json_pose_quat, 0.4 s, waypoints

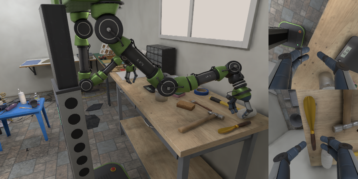R 639 -549 93, 13 -2 -99, 18 98 0, 37, tips 0 -27 145, 12 27 146, -12 27 146. L 398 175 117, 0 0 -100, 98 17 0, 20, tips 0 19 145, 12 -18 146, -12 -18 146. Base. Camera -215 -947 547, 46 81 -36, 86 -50 -3
{"right": {"position": [0.639, -0.549, 0.093], "rotation": [0.064, 0.089, 0.994, -0.005], "gripper": 0.037, "thumb": [0.000, -0.027, 0.145], "index": [0.012, 0.027, 0.146], "middle": [-0.012, 0.027, 0.146]}, "left": {"position": [0.398, 0.175, 0.117], "rotation": [0.002, -0.643, -0.766, 0.001], "gripper": 0.020, "thumb": [0.000, 0.019, 0.145], "index": [0.012, -0.018, 0.146], "middle": [-0.012, -0.018, 0.146]}, "base": [0.000, 0.000, 0.000]}

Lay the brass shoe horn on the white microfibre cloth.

{"right": {"position": [0.669, -0.558, 0.023], "rotation": [0.002, 0.086, 0.996, 0.001], "gripper": 0.039, "thumb": [0.000, -0.029, 0.146]}, "left": {"position": [0.399, 0.175, 0.116], "index": [0.012, -0.019, 0.146], "middle": [-0.012, -0.019, 0.146]}}
